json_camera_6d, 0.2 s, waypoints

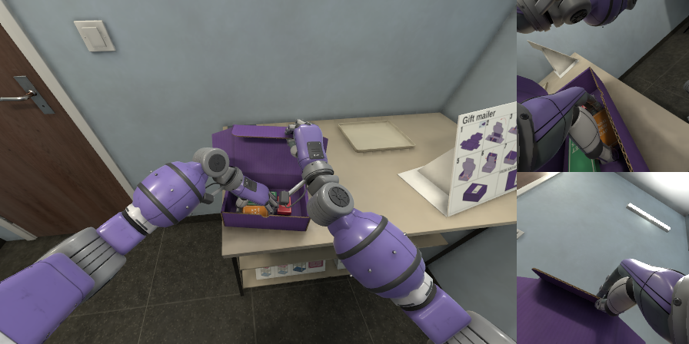R 84 -97 536, -22 -33 92, 2 -94 -33, 0, tips 16 40 124, 21 53 125, 4 55 126, -13 55 124. L -9 126 603, 0 69 72, -100 -4 4, 71, tips 15 -4 124, 21 -90 125, 4 -90 124, -12 -90 121. Base. Camera 1357, 0 -70 -72
{"right": {"position": [0.084, -0.097, 0.536], "rotation": [-0.976, 0.050, -0.211, 0.023, -0.944, -0.330], "gripper": 0.000, "thumb": [0.016, 0.040, 0.124], "index": [0.021, 0.053, 0.125], "middle": [0.004, 0.055, 0.126], "ring": [-0.013, 0.055, 0.124]}, "left": {"position": [-0.009, 0.126, 0.603], "rotation": [-0.054, 0.720, -0.692, -0.999, -0.038, 0.038], "gripper": 0.071, "thumb": [0.015, -0.004, 0.124], "index": [0.021, -0.090, 0.125], "middle": [0.004, -0.090, 0.124], "ring": [-0.012, -0.090, 0.121]}, "base": [0.000, 0.000, 0.000]}

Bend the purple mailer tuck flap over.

{"right": {"position": [0.081, -0.081, 0.504], "rotation": [-0.975, 0.026, -0.222, 0.035, -0.963, -0.267], "gripper": 0.000, "thumb": [0.019, 0.060, 0.116], "index": [0.020, 0.047, 0.122], "middle": [0.004, 0.047, 0.123], "ring": [-0.012, 0.046, 0.120]}, "left": {"position": [-0.010, 0.129, 0.606], "rotation": [-0.054, 0.717, -0.695, -0.999, -0.041, 0.035], "gripper": 0.056, "thumb": [0.016, -0.028, 0.122], "index": [0.021, -0.077, 0.125], "middle": [0.004, -0.083, 0.124], "ring": [-0.013, -0.087, 0.122]}, "base": [0.000, 0.000, 0.000]}
